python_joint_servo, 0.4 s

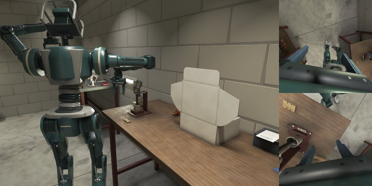R joints 72 81 -87 136 -102 82 -102, 293 -295 163, -1 0 -100, 37 93 0, 70. L joints 151 46 -122 99 131 -100 45, 389 243 489, 0 0 -100, 0 -100 0, 110. Torso joints 485. Base. Camera -1109 -430 516, 97 -2 -25, -3 -100 -2
right.servo_j([1.253, 1.410, -1.521, 2.382, -1.786, 1.432, -1.782])
right.gripper.move(0.070)
left.servo_j([2.628, 0.802, -2.129, 1.731, 2.279, -1.742, 0.787])
left.gripper.move(0.110)
torso.move(0.485)
base.move(0.000, 0.000, 0.000)

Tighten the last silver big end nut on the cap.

finish()
